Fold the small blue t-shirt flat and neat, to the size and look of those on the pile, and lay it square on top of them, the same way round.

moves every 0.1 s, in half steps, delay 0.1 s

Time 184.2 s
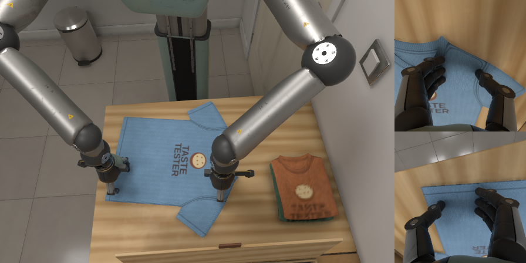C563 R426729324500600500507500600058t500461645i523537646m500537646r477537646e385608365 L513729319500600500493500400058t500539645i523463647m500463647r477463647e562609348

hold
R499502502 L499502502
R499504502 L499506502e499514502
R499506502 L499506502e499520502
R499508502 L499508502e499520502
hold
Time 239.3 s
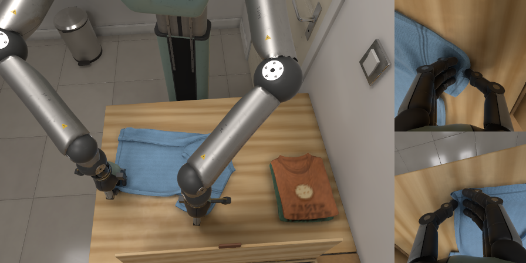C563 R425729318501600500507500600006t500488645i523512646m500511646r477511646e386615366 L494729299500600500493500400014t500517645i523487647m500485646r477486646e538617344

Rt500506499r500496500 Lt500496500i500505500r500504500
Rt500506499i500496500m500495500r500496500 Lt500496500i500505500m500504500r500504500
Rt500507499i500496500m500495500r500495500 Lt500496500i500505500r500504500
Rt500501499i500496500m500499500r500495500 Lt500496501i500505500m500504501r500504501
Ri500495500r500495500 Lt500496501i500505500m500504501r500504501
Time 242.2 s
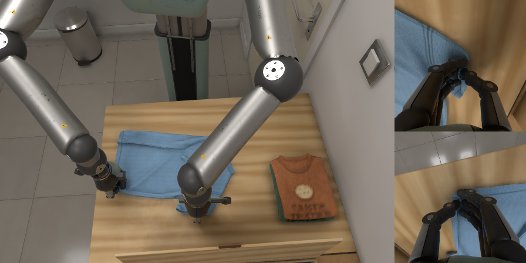C563 R425728318501600500507500600000t500492645i523503645m500510647r477502646e385613366 L494728299500600500493500400000t500508646i523503645m500490648r477500646e540616344

R501478507 L501466513
R499482508 L500466515
R500484506 L500470517
R500486504 L500476515e503484497
R500490504 L503486510e499488497
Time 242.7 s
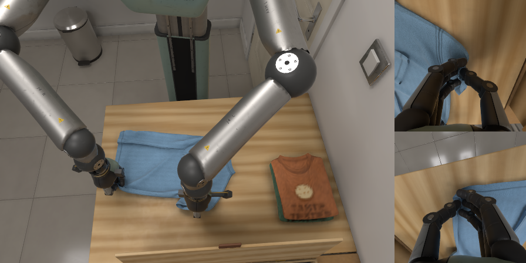C563 R425724319500600500507500600000t500493645i523502645m500511647r477502645e383610366 L494720302500600500493500400000t500508646i523503645m500490648r477500646e544610344

hold
hold
hold
hold
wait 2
R500494506496500500500 L499486513496500500500
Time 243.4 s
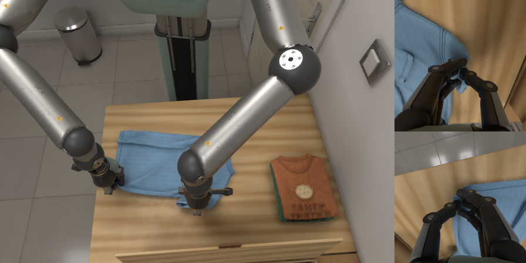C563 R425723319500600500507500600000t500493645i523502645m500511647r477502645e383610366 L495719302500600500493500400000t500508646i523503645m500490648r477500646e545610344

R500490511493500501500 L501472524491500501500
R500486515488500502500 L504464534488500502500
R501486518487500501500 L503466542487500501500
R501488520485500500500 L503468546487500501500
R500490522487500501500 L503472551487500499500
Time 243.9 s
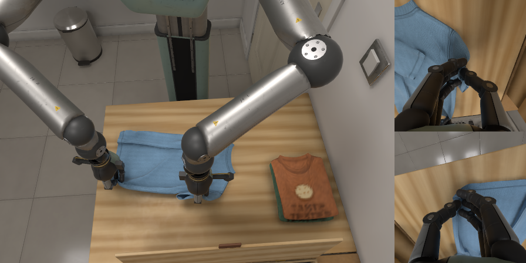C563 R426720323499599489507511599000t500493645i523502645m500511647r477502645e377608368 L495711311499599489493489401000t500508646i523503645m500490648r477500645e556605346

R500492522487500501500 L503478551487500501500
R502494522487500501500 L503486553487500501500
R503496525487500501500 L504496553487500501500
R502498527485500500500 L504502553487500501500
R500502526485500500500 L504512553487500499500
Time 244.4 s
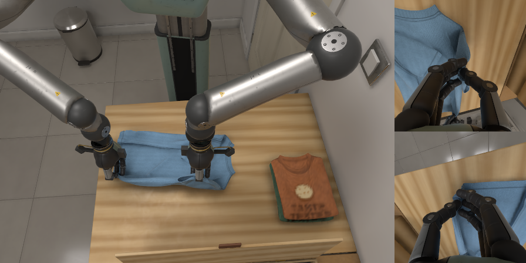C563 R426719328498597476507524597000t500493645i523502645m500511647r477502645e371607371 L496708325498597476494476403000t500508646i523503645m500490648r477500645e563605349

R501504524487500501500 L503520553487500499500e498516499
R501506524487500501500 L503526553487500501500e496520500
R502508522487500501500 L503532551487500501500e496530500
R502510522487500501500 L501536550487500501500e490534498
R503510520487500501500 L502536548487500501500
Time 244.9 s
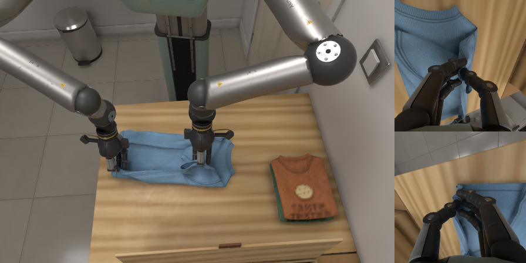C563 R426721334497593464506536593000t500493645i523502645m500511647r477502645e368610373 L497716338498593464494464407000t500508646i523503645m500490648r477500645e562611349

R501510518486500499500 L504532545487502501500
R500510517485500500500 L503530540487502501500
R500510515488500502500 L501526535487500501500
R501510513491500501500 L502520527489500500500
R500508511492498499500 L503514520493500501500
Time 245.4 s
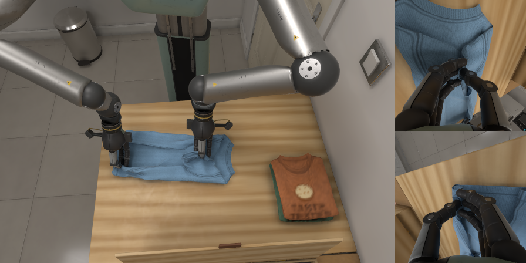C563 R426724337497589454506546588000t500493645i523502645m500511647r477502645e367614374 L498724347497589454493454412000t500508646i523503645m500490648r477500645e558621349

R501504509494500500500 L499510513496500500500
hold
R501500503 L501500503498500499500
hold
hold
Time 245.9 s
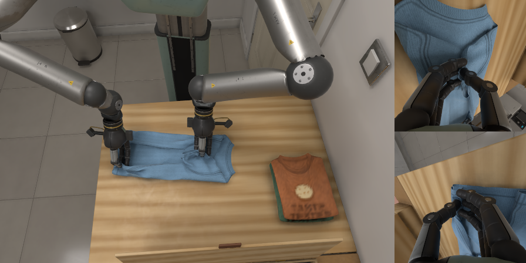C563 R427725338497587452506549587000t500493645i523502645m500511647r477502645e367615375 L498725349497587452494452413000t500508646i523503645m500490648r477500645e557623350

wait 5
Rt500501499i500505501m500498499r500505501 L499496502t500498498i500493502m500503498r500494501
R499498502502500501500t500489500i500515501m500507499r500515501 L499496504502500501500t500509499i500481502m500493498r500484501
R499498502504500500500t500482500i500515501m500513499r500515501 L500496504504500500500t500517500i500477502m500486499r500483501
R501498503506500500500t500481500i500516500m500514499r500516500 L500496506506500500500t500519500m500485499r500480501
R500498504509500499500t500487500i500513500m500509500r500513500 L499496508509500499500t500513500i500485500m500489500
R501498507512500498500 L502498512513500499500m500495500
